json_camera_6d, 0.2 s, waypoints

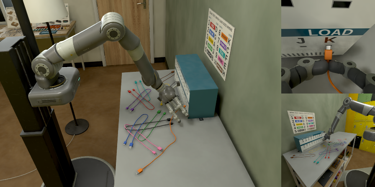R 251 86 1357, 70 64 30, -8 50 -86, 0, tips 0 -11 159, 30 111 168, 0 9 162, -30 110 168. Base. Camera 893, -5 -83 -55
{"arm": {"position": [0.251, 0.086, 1.357], "rotation": [0.705, -0.584, -0.402, -0.081, 0.498, -0.864], "gripper": 0.000, "thumb": [0.000, -0.011, 0.159], "index": [0.030, 0.111, 0.168], "middle": [0.000, 0.009, 0.162], "ring": [-0.030, 0.110, 0.168]}, "base": [0.000, 0.000, 0.000]}

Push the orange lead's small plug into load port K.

{"arm": {"position": [0.253, 0.085, 1.355], "rotation": [0.692, -0.596, -0.407, -0.078, 0.499, -0.863], "gripper": 0.000, "thumb": [0.000, -0.008, 0.157], "index": [0.030, 0.110, 0.168], "middle": [0.000, 0.004, 0.159], "ring": [-0.030, 0.110, 0.168]}, "base": [0.000, 0.000, 0.000]}
